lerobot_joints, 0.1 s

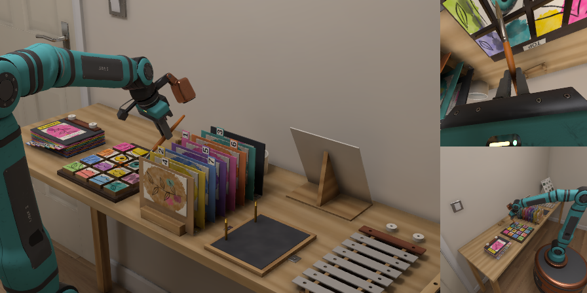R joints -5 -13 120 -14 50 33, 600 9 102, 40 -15 -90, 35 94 0, 12. Camera -798 -1003 817, 79 47 -40, 51 -86 0
{"j1.pos": -5.3, "j2.pos": -12.7, "j3.pos": 120.5, "j4.pos": -13.8, "j5.pos": 49.9, "j6.pos": 32.6, "grip.pos": 11}

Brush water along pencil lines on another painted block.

{"j1.pos": -6.2, "j2.pos": -14.0, "j3.pos": 121.7, "j4.pos": -14.2, "j5.pos": 50.3, "j6.pos": 33.5, "grip.pos": 0}
